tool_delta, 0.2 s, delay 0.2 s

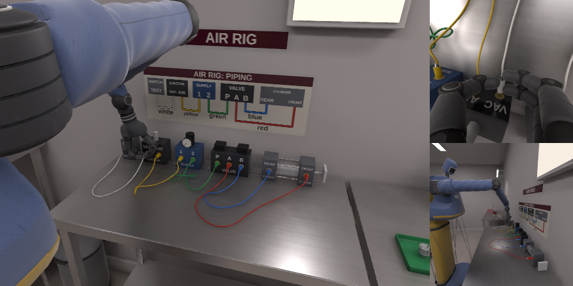R -296 589 1093, 24 97 3, -96 23 17, 3, tips 0 -14 158, 15 11 160, -15 14 160. Base. Camera 636, 1 43 90, 100 -1 0

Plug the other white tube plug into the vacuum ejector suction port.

R495500501500500500497t500513492i500491495m500488495 B500500500
